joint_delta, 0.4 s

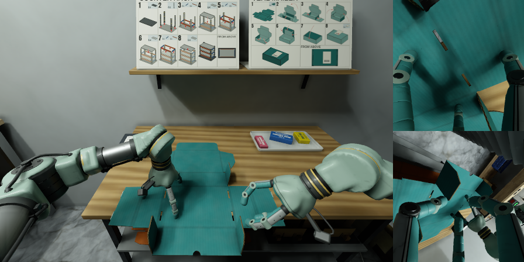R joints 64 64 -57 132 -98 76 131, 371 -143 119, 6 68 -73, -4 73 68, 44, tips 0 -30 146, 25 15 147, -25 15 147. L joints 79 27 -80 97 -139 118 119, 504 106 15, 0 0 -100, 1 100 0, 142, tips 0 82 147, 71 -41 147, -71 -41 147. Torso joints 282. Base. Head 0 31. Camera 114 -1 520, 86 0 -52, 0 -100 0

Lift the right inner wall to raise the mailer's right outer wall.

R438620509345627533185501t500501500i500500500m500500500 L491501498500495492502491t500496501i492503502m504501501 B500500500 E501501
